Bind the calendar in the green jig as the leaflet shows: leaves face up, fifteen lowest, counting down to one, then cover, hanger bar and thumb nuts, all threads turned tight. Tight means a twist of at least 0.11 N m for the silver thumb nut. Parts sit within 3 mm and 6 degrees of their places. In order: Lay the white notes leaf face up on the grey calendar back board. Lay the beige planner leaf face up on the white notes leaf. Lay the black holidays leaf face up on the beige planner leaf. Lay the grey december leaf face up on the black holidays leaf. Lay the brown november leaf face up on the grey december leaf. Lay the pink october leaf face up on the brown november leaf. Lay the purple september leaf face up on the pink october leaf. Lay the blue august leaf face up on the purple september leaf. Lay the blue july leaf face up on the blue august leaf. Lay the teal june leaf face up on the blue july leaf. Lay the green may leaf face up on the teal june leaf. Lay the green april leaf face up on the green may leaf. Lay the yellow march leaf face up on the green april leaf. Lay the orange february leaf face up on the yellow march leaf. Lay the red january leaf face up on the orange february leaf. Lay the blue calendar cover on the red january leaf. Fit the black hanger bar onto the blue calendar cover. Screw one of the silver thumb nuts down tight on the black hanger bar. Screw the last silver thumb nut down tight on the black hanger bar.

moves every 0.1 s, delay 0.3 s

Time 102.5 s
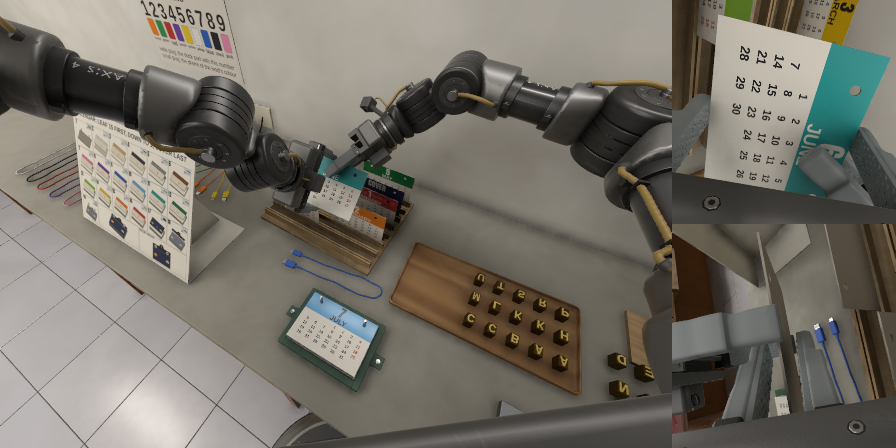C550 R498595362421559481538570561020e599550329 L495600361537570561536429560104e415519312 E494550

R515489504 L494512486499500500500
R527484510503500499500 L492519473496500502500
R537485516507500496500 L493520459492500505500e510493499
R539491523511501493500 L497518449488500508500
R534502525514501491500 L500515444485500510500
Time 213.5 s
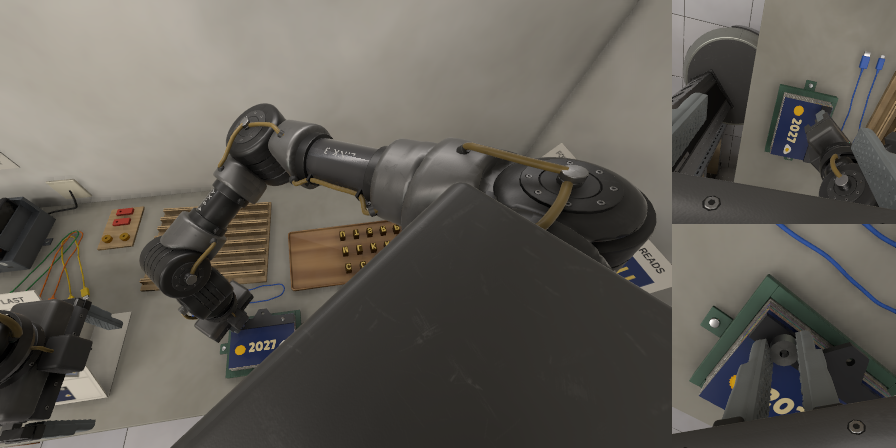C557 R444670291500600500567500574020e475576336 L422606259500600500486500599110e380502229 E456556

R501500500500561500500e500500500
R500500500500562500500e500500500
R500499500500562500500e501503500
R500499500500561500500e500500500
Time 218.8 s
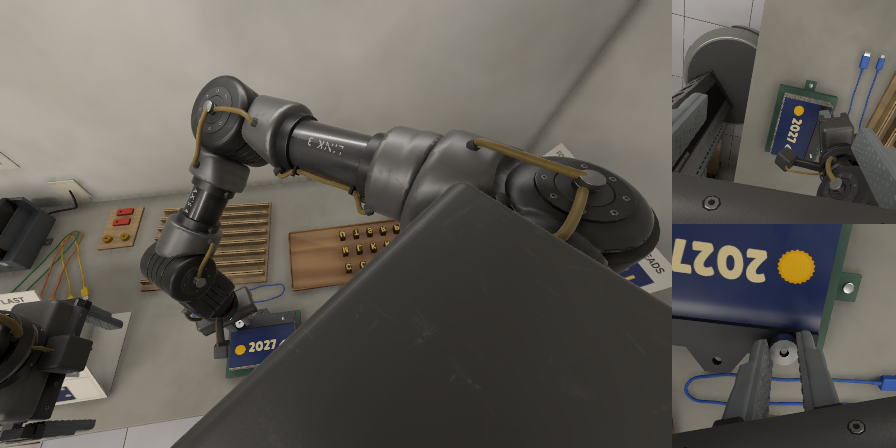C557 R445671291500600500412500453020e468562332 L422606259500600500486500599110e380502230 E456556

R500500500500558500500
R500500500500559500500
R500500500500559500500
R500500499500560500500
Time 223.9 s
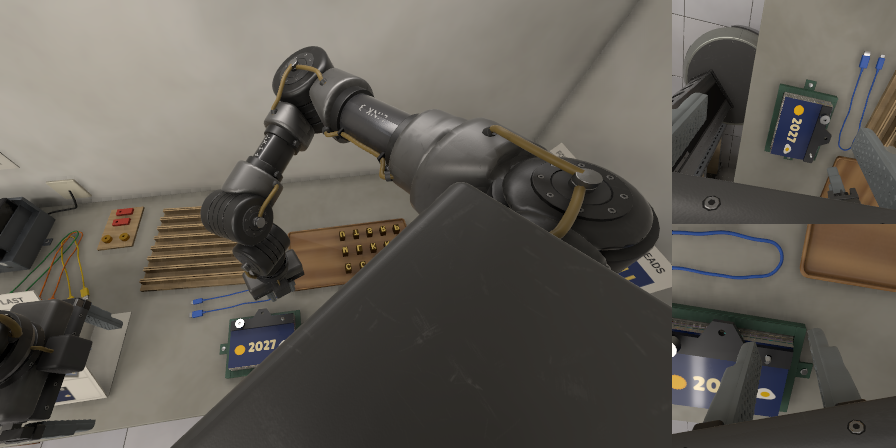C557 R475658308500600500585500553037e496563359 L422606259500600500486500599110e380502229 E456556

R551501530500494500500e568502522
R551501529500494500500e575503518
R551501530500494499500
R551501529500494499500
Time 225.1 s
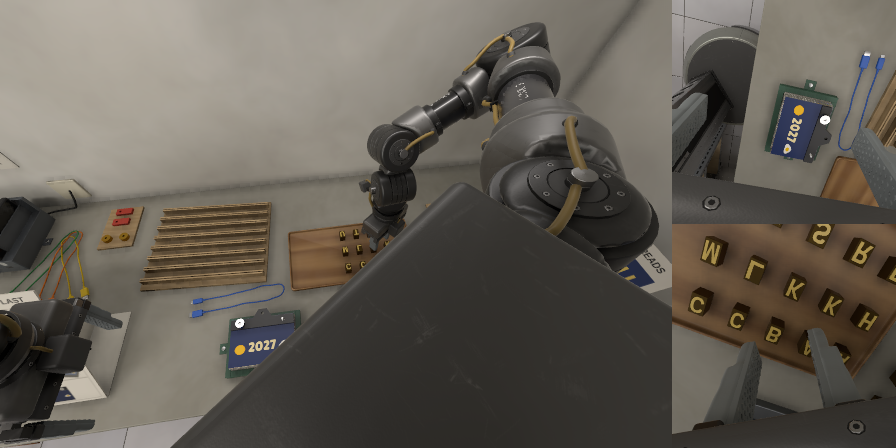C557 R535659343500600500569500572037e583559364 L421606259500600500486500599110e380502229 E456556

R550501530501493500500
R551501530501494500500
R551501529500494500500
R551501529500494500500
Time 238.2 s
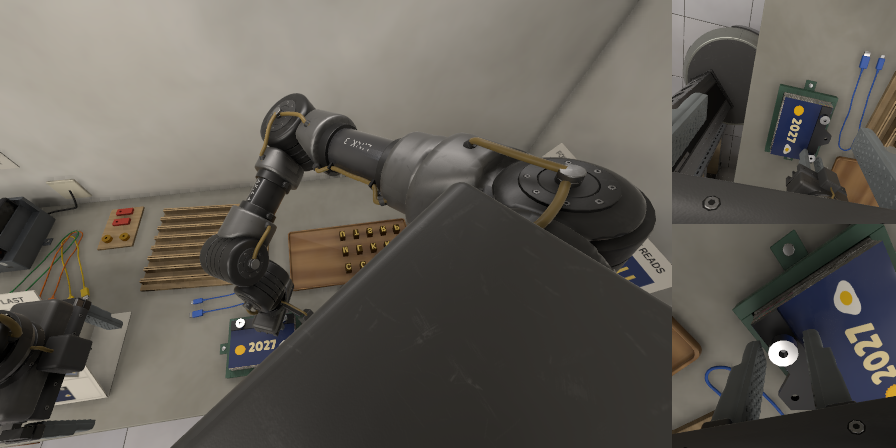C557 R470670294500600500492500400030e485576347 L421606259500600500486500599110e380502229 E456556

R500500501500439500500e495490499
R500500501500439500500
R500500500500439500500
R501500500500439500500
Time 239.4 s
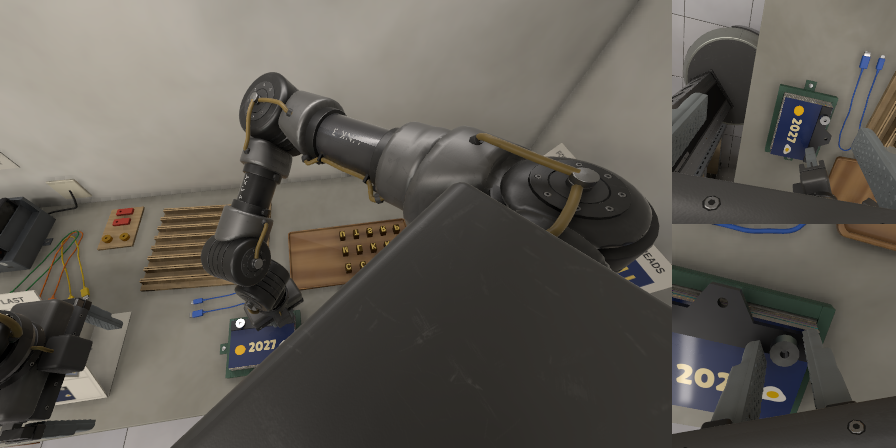C557 R470670294500600500568500573030e479566344 L422606259500600500486500599110e380502229 E456556

R500499500500439500500
R500500500500438500500e502502501
R500500500500439500500e504505502
R500500500500439500500
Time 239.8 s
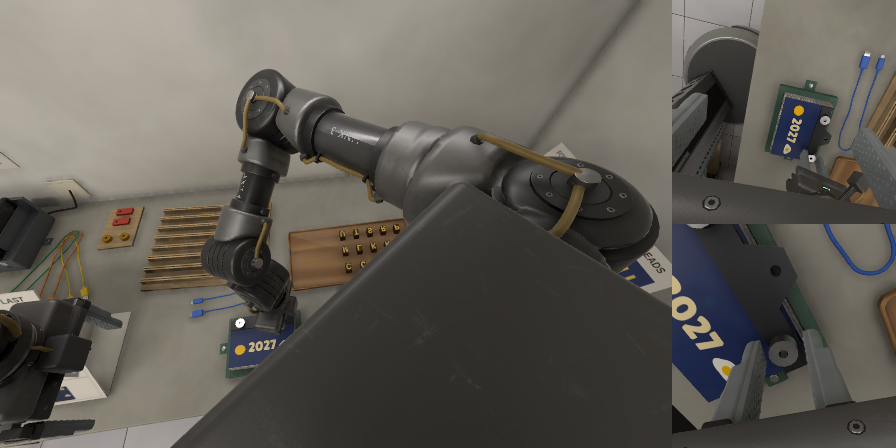C557 R469670294500600500492500600030e478565344 L421606259500600500486500599110e380502229 E456556

R499500500500439500500
R500500499500439500500e501502501
R500500499500439500500
R501500499500439500500
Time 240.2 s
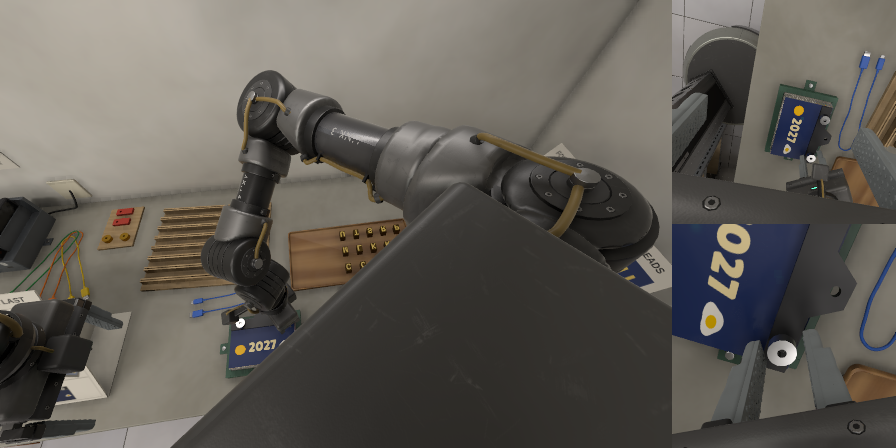C557 R469670294500600500421500562030e478566344 L421606259500600500486500599110e380502229 E456556

R500499500500439500500
R500500500500451500500
R500500500500473500500
hold
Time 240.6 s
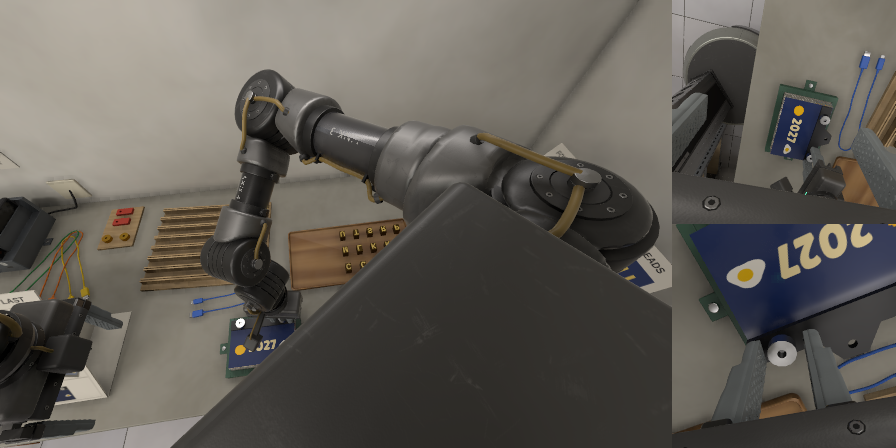C557 R469670294500600500401500484030e478565344 L422606259500600500486500599110e380502229 E456556

hold
hold
R500500500500477500500
R500500499500458500480
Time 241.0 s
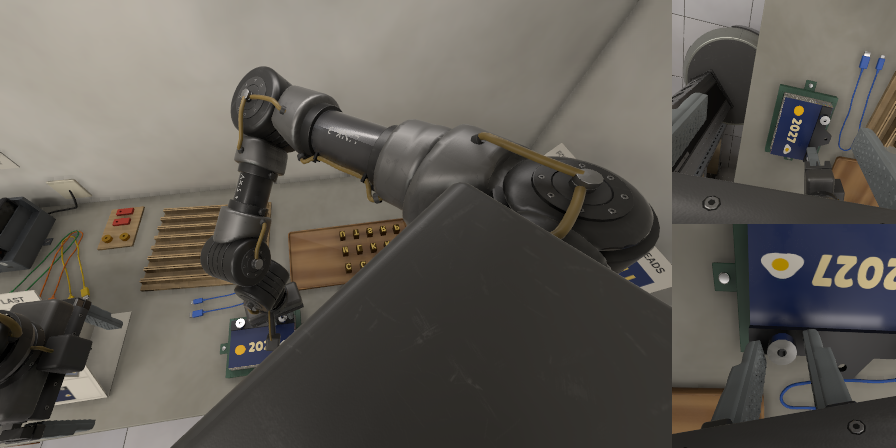C557 R469670294500600500408500461030e477565343 L422606259500600500486500599110e380502229 E456556

R500500499500463500500
R500500500500483500500
hold
R500499500500504500500
R500500500500524500500
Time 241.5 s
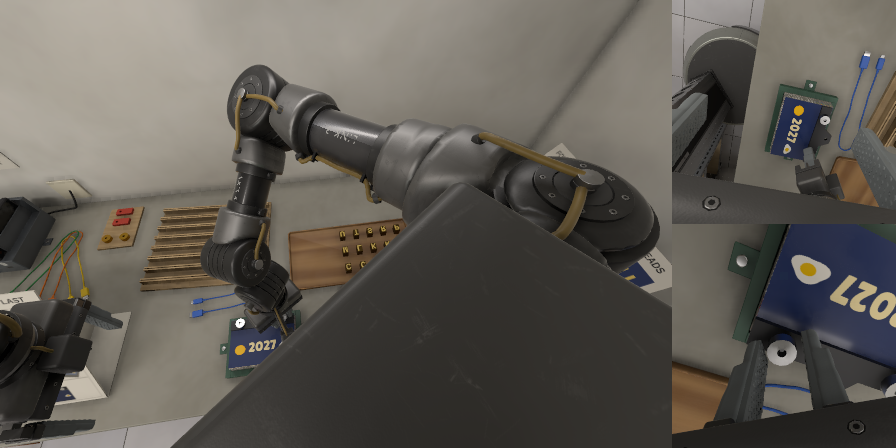C557 R469670294500600500431500428020e476563343 L422606259500600500486500599110e380502229 E456556

R500500500500545500500
R500500500500558500500e505506504
R500500500500561500500
R500500500500561500500
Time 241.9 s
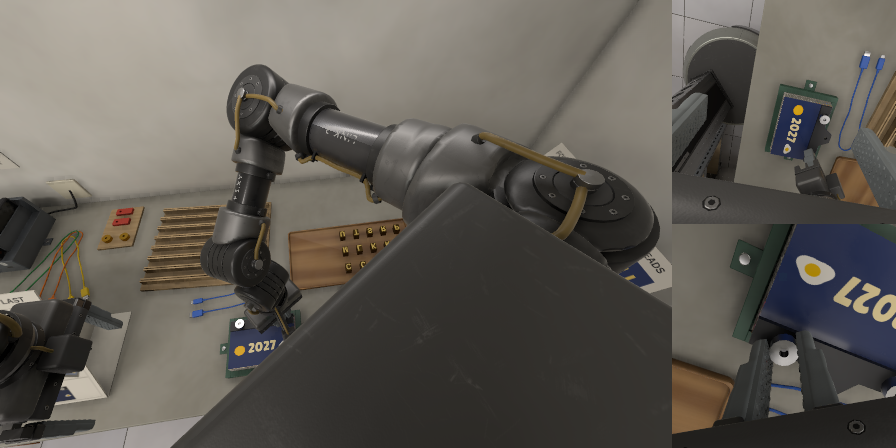C557 R469670294500600500419500441020e477565343 L422606259500600500486500599110e380502229 E456556

R500500500500561500500
R500500501500562500500
R500500501500561500500e505507503
R500500500500561500500
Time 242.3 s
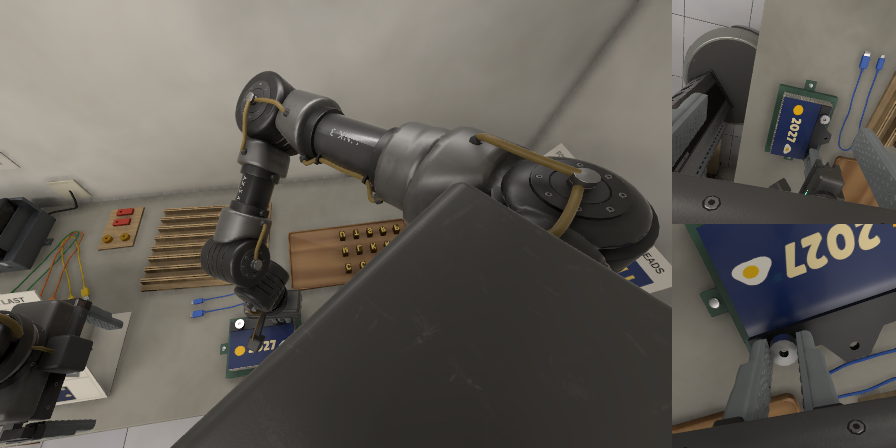C557 R469670294500600500402500519020e480568345 L422607259500600500486500599110e380502230 E456556

R500500500500561500500
R501500500500561501500
R501500500500562501500
R501500500500562500500e504506501
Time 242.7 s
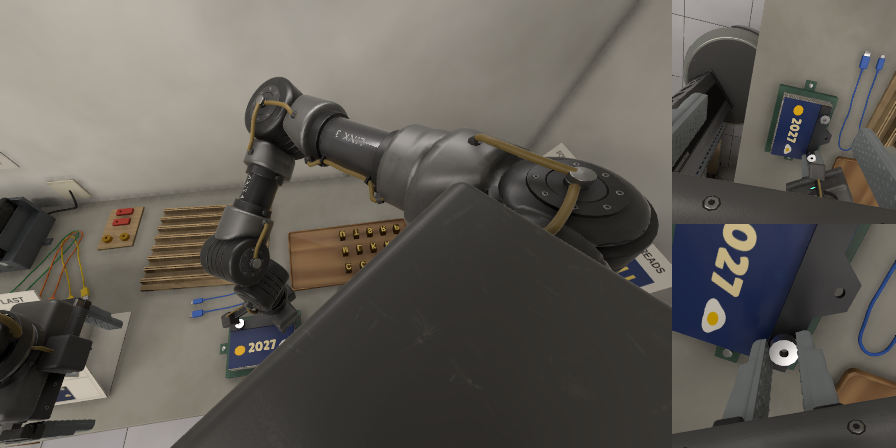C557 R469670294500600500447500585020e482571346 L422606259500600500486500599110e380502229 E456556

R501500500500561500500
R501500500500561500500
R501500500500561500500
R500500500500561500500
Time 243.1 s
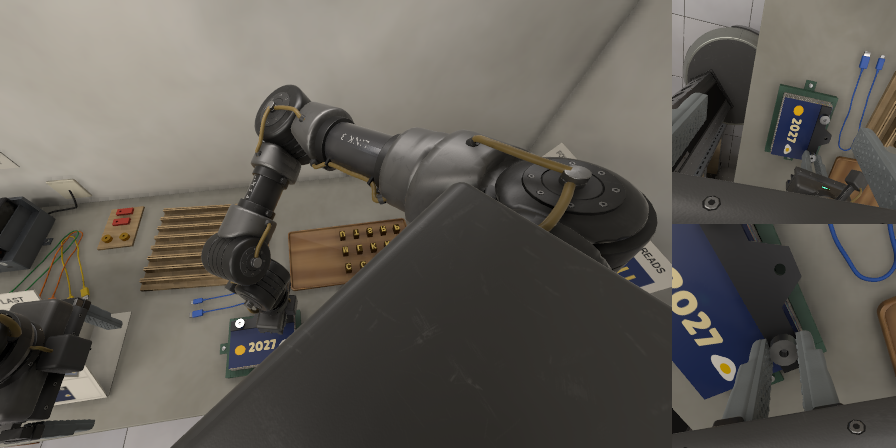C557 R469670294500600500527500596020e484574347 L422606259500600500486500599110e380502229 E456556

R500500499500562500500e501503500
R500500499500561500500e496494500
R500500499500562500500
R500500499500561500500e500501500
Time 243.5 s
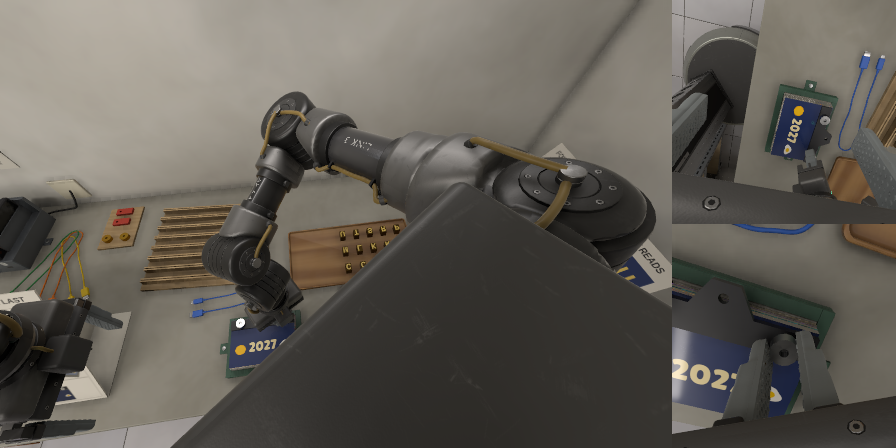C557 R470670294500600500589500545020e486577347 L422606259500600500486500599110e380502229 E456556

R500500499500561500500e501502500
R500500499500561500500e497495500
R500500499500562500500
R500500499500561500500e501501501
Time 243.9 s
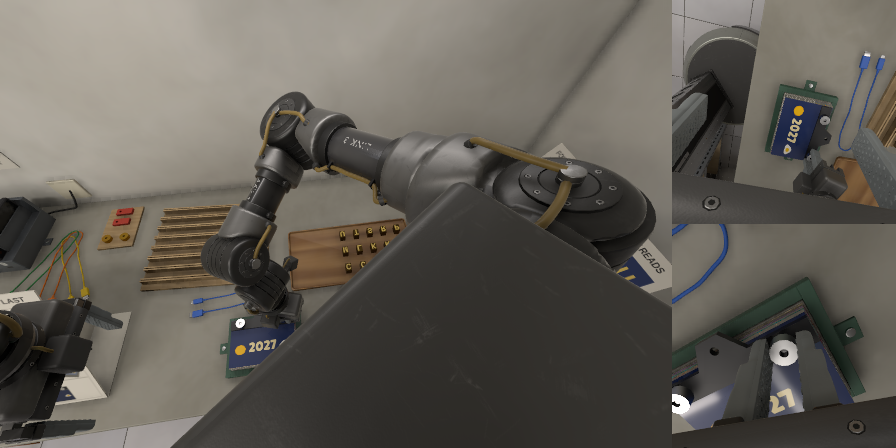C557 R470670294500600500594500465020e485577347 L422606259500600500486500599110e380502229 E456556

R500500499500561501500
R500500500500562501500
R500500500500558500510
R500500500500538500500
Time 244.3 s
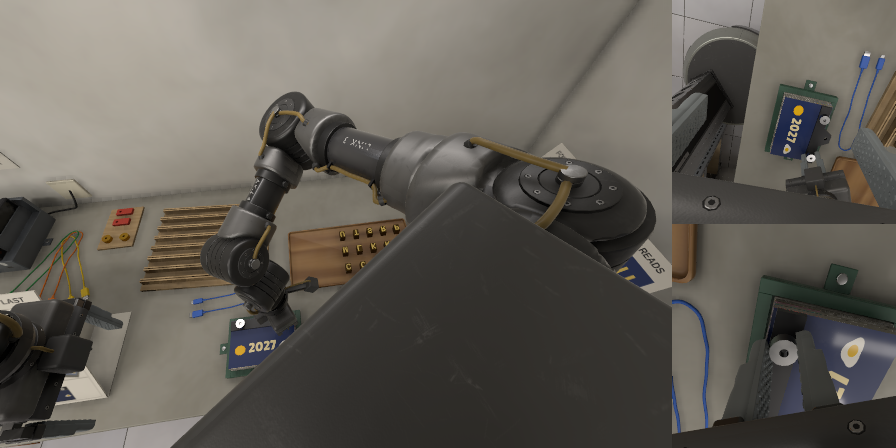C557 R470670294500600500538500407020e485577347 L422606259500600500486500599110e380502229 E456556

hold
R499499500500503500500
R500499500500496500500
R500500500500477500500e496494499
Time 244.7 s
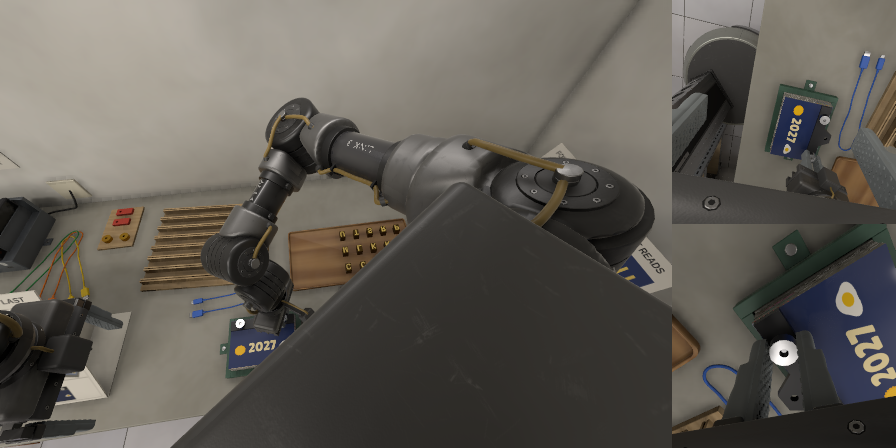C557 R470670294500600500474500403030e487580347 L421606259500600500486500599110e380502229 E456556

R501500500500456500500
R500500500500442500500
R500500499500439500500
R500500500500439500500e494491499
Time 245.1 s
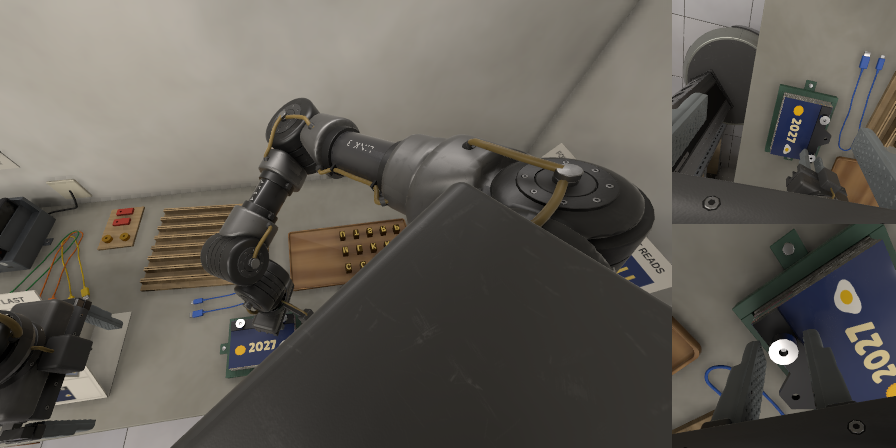C557 R469670294500600500492500400030e486578347 L422606259500600500486500599110e380502229 E456556

R500500501500439500500
R501500501500439500500
R501499500500438500500
R500499500500438500500e494490498
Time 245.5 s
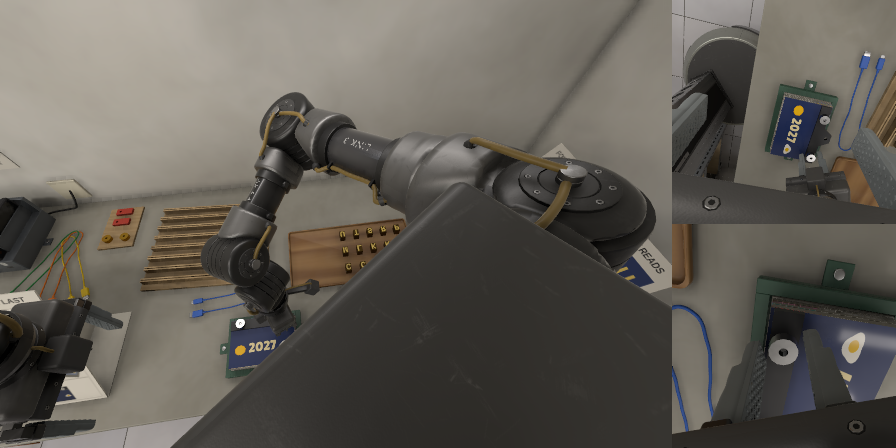C557 R469670294500600500567500426030e484575347 L422606259500600500486500599110e380502229 E456556

R500500500500439500500
R500500500500439500500
R500500500500440500500
R500500500500439500500e493490496
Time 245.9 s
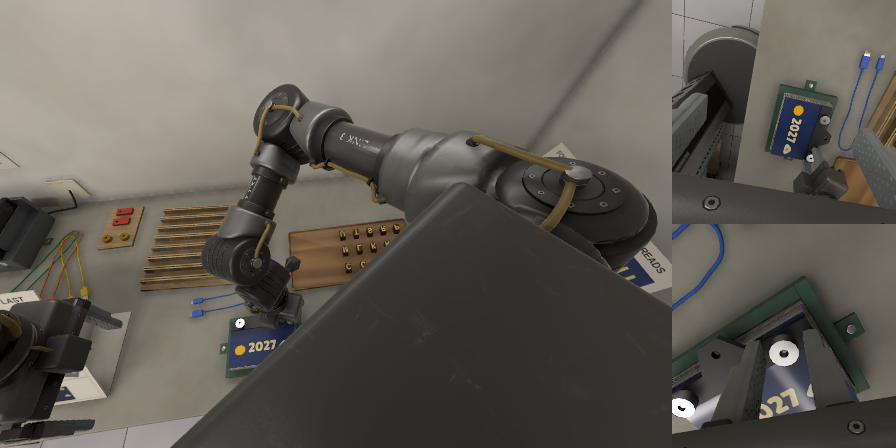C557 R469670294500600500600500500030e482571346 L421606259500600500486500599110e380502229 E456556

R500500500500439500500
R499499501500439500500
R499499500500439500500
R500500500500439500500e499498499
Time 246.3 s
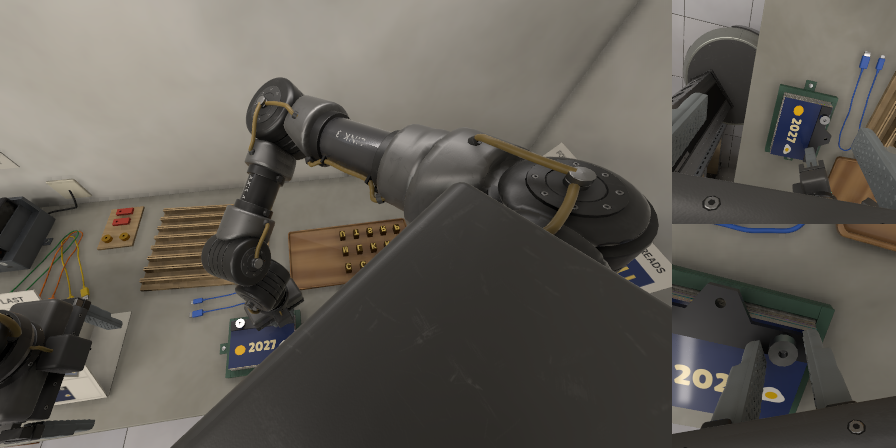C557 R470670294500600500568500573030e480568345 L422606259500600500486500599110e380502229 E456556

R500500499500438500500e501502500
R500500500500439500500
R500500500500439500500
R500500500500439500500e501501501
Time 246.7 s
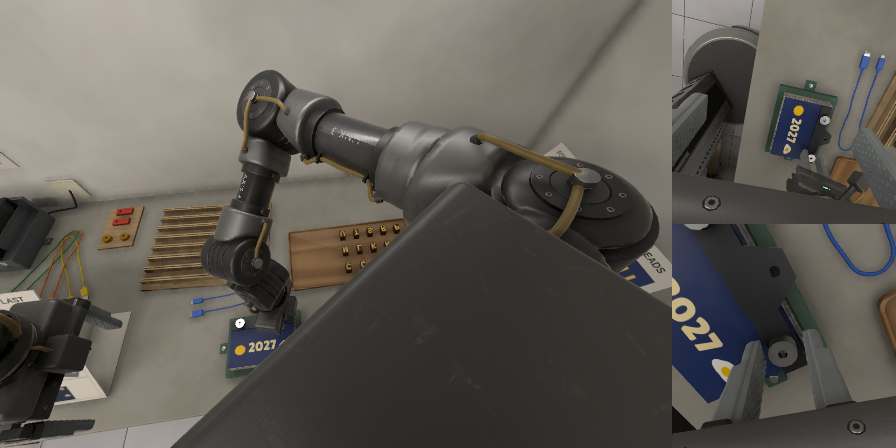C557 R469670294500600500492500600030e479567345 L422606259500600500486500599110e380502230 E456556

R500500499500439500500
R500500500500439500500
R500500500500439500500
R500500500500439500500e501502500
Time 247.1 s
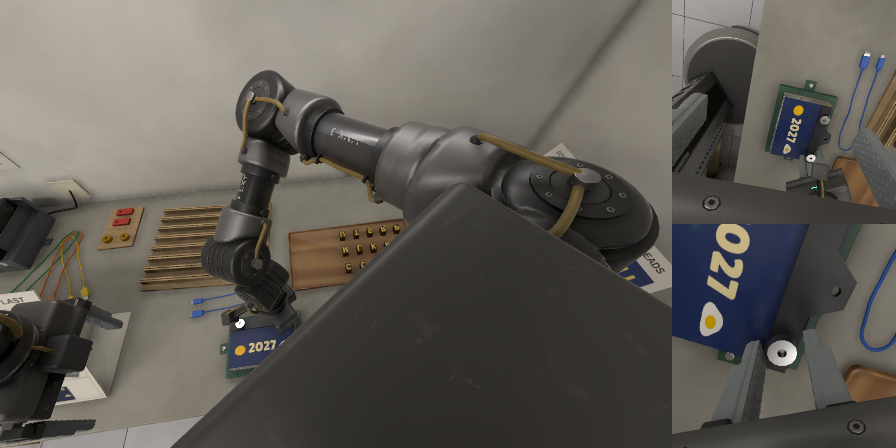C557 R469670294500600500421500561030e479567345 L422606259500600500486500599110e380502229 E456556

R501500499500439500500
R501500499500439500500
R500499500500442500500
R500500500500462499500
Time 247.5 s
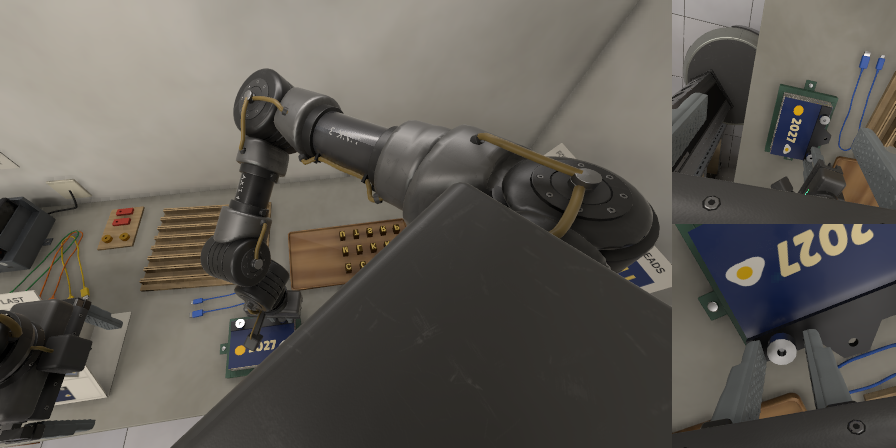C557 R469670294500600500401500484030e479567344 L422606259500600500486500599110e380502229 E456556

R500500500500483499500
R500500500500497500500
hold
hold
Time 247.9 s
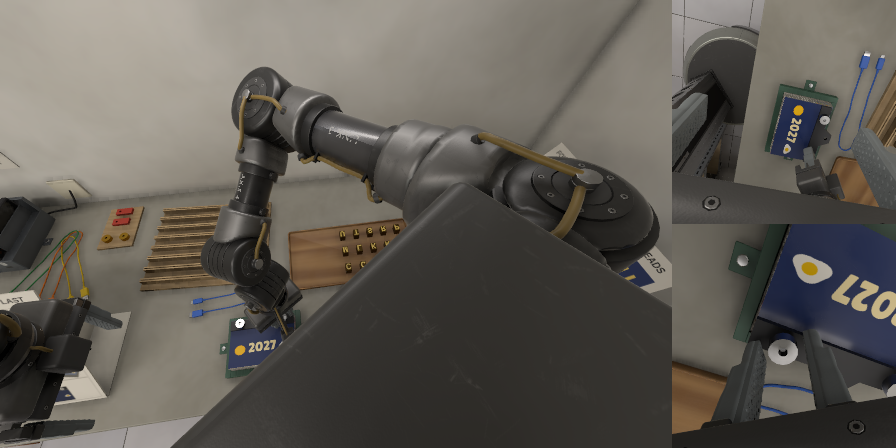C557 R469670294500600500431500428030e477565343 L422606259500600500486500599110e380502229 E456556

R500500500500500500479
hold
hold
R500500499
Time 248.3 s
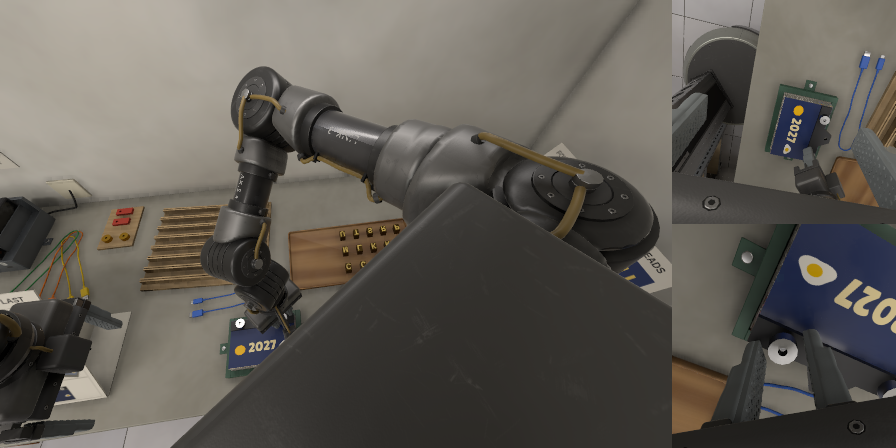C557 R469670294500600500431500427030e477565343 L422606259500600500486500599110e380502229 E456556

hold
hold
R500500499500513500500
R500500499500534500500
R500500500500553500500
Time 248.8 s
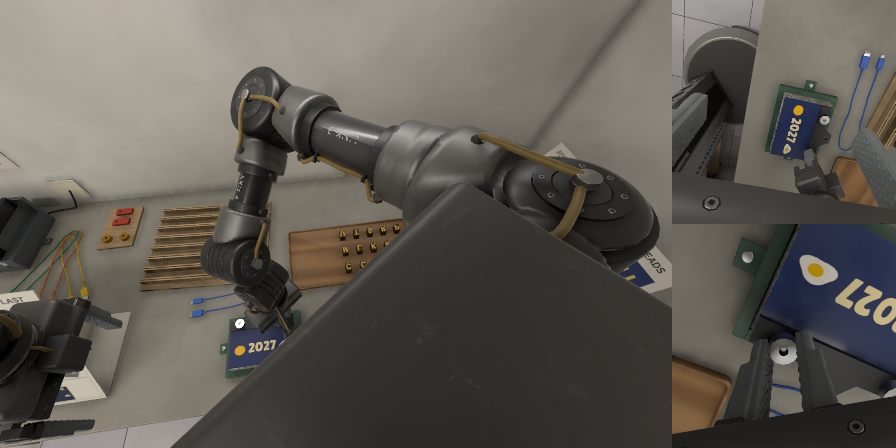C557 R469670294500600500432500427019e477565343 L422606259500600500486500599110e380502229 E456556

R500500500500560500500
R500500500500562500500
R500500500500562500500
R500500500500561501500
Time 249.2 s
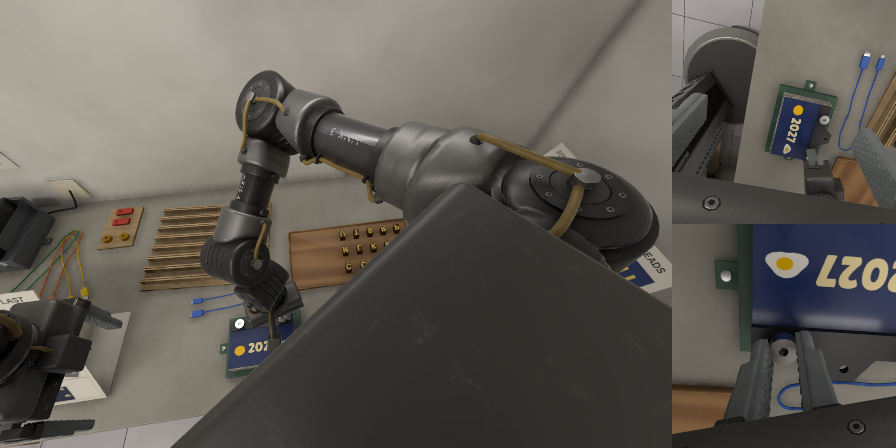C557 R469670294500600500403500477019e479567344 L422606259500600500486500599110e380502229 E456556

R500500500500561501500
R500500500500562500500e505507502
R500500500500562500500
R500500501500561500500
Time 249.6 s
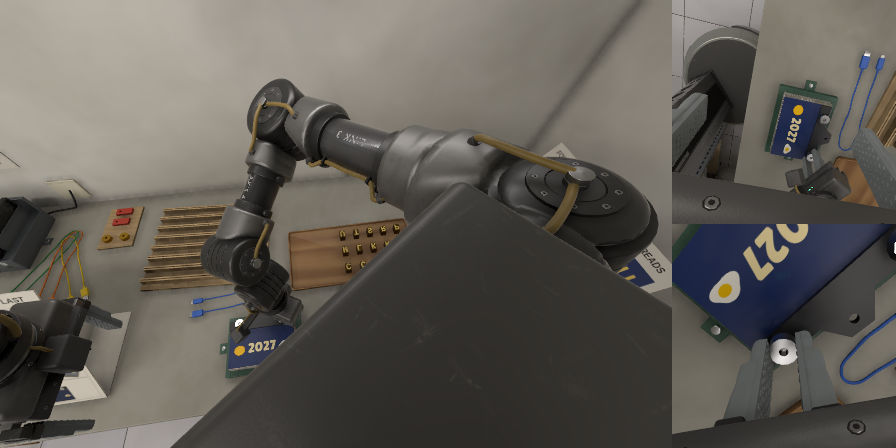C557 R469670294500600500418500557019e482572346 L422606259500600500486500599110e380502229 E456556

R500500501500561500500
R500500501500561500500
R500500500500562500500e503506500
R500500500500561500500
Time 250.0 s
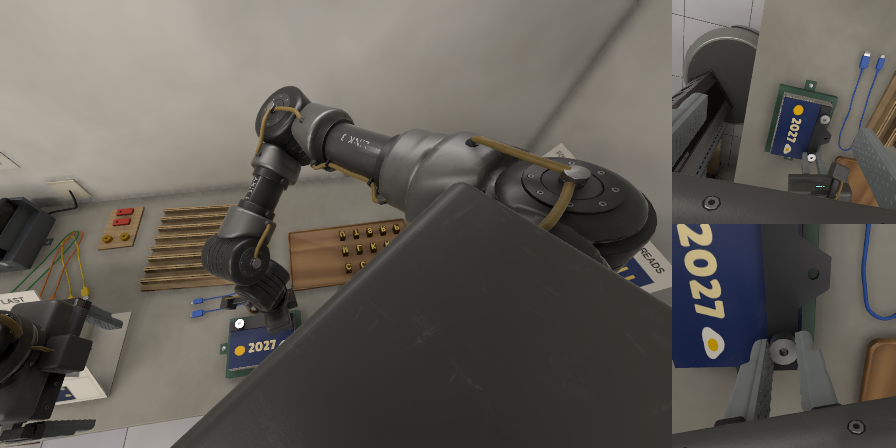C557 R469670294500600500486500599019e485575347 L422606259500600500486500599110e380502230 E456556

R501500500500561500500e500501499
R501500500500561500500e497495499
R501500500500562500500
R501500500500562500500
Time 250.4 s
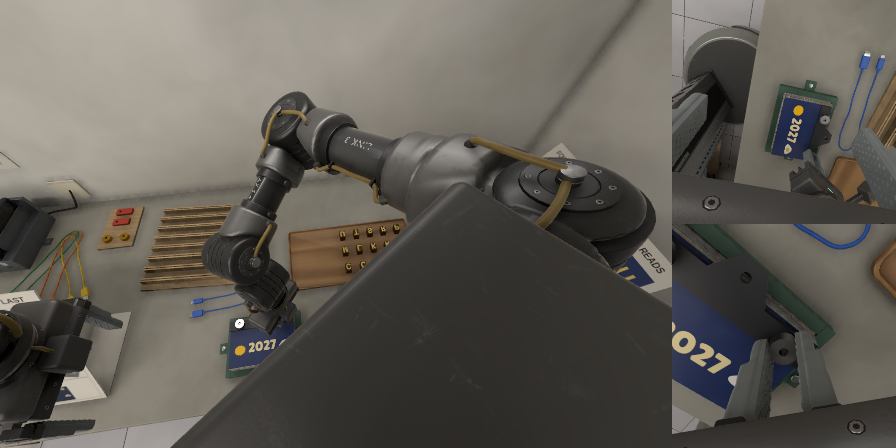C557 R469670294500600500563500577019e486577347 L422606259500600500486500599110e380502229 E456556

R501500500500562500500e503506500
R500500499500561500500e495495498
R500500499500561500500
R500500499500561500500
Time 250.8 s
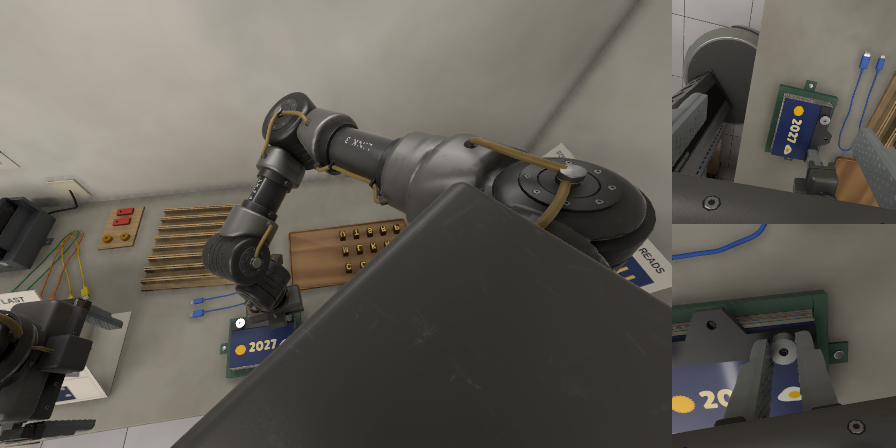C557 R470670294500600500600500505019e486577347 L422606259500600500486500599110e380502229 E456556

R500500499500561500500e502505499
R500500499500561500500e495494498
R500500500500561500500
R500500499500561500500e500501500
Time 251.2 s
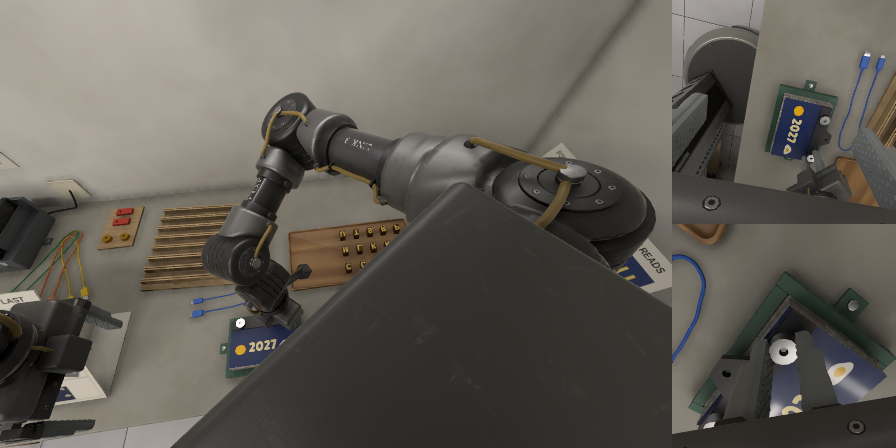C557 R470670294500600500572500430019e486577347 L422606259500600500486500599110e380502229 E456556

R500500499500562500500
R500500499500549500511
R500500500500527500500
hold
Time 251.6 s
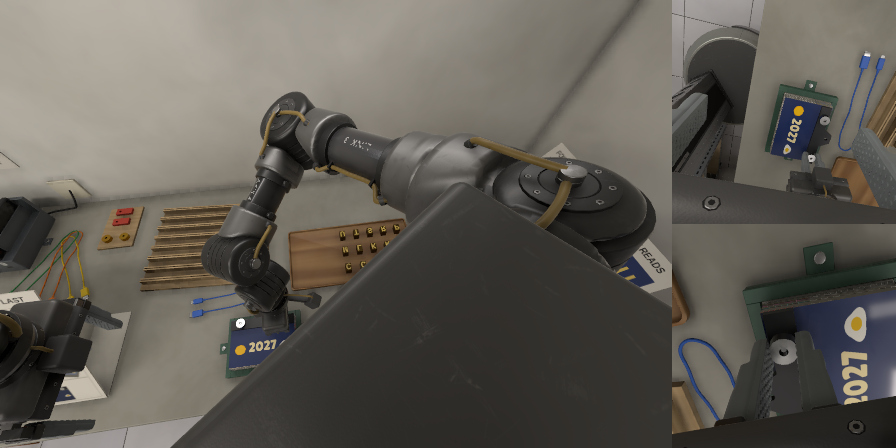C557 R470670294500600500497500400019e486577347 L422606259500600500486500599110e380502229 E456556

R500500500
R500500500500487500500
R500500500500465500500e496494499
R500500500500447500500
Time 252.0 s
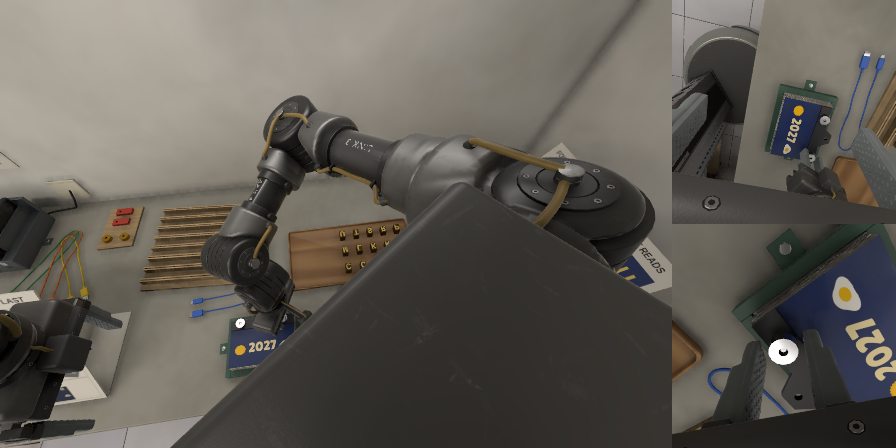C557 R469670294500600500473500404030e486578347 L422606259500600500486500599110e380502229 E456556

R500499500500440500500
R501499500500439500500e495491499
R501500500500439500500
R500500500500439500500
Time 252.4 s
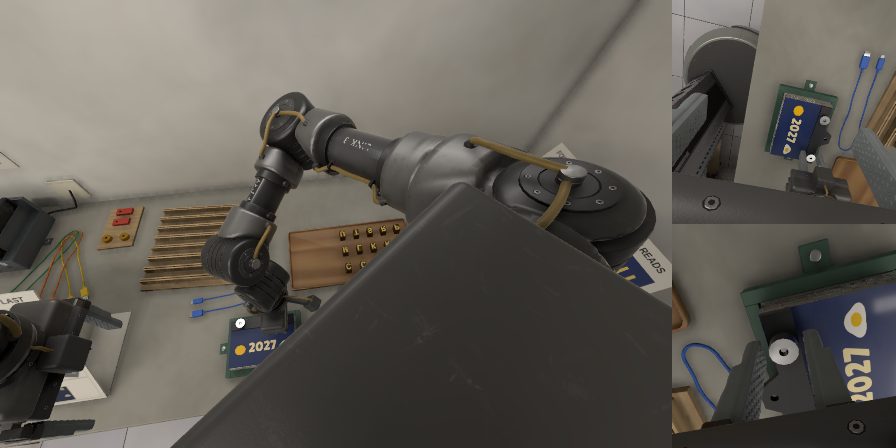C557 R469670294500600500532500405030e485576347 L422606259500600500486500599110e380502229 E456556

R500500501500438500500e495491498
R500500501500439500500
R501500500500438500500
R500500500500439500500e494491497
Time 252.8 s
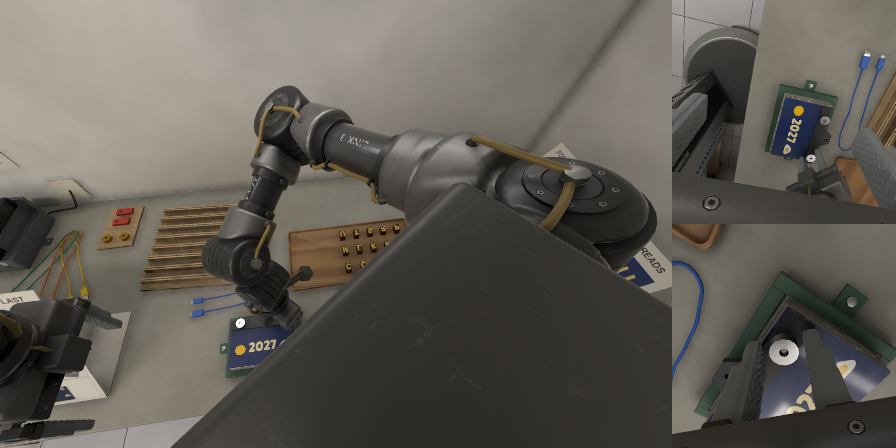C557 R469670294500600500591500459030e483573346 L422606259500600500486500599110e380502229 E456556

R500499500500438500500
R499499500500439500500
R500500500500439500500
R500500500500439500500e493491495
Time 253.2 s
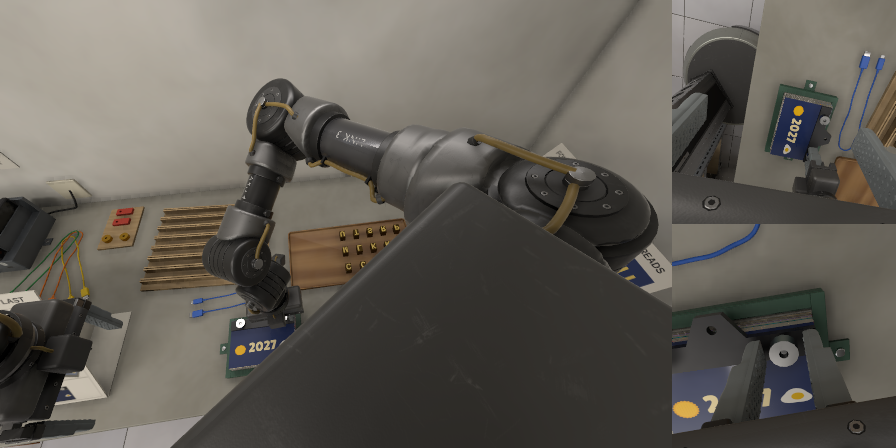C557 R470670294500600500592500540030e481569345 L422606259500600500486500599110e380502229 E456556

R500500500500439500500e498498498
R499499500500439500500
R500500500500439500500
R500500500500439500500
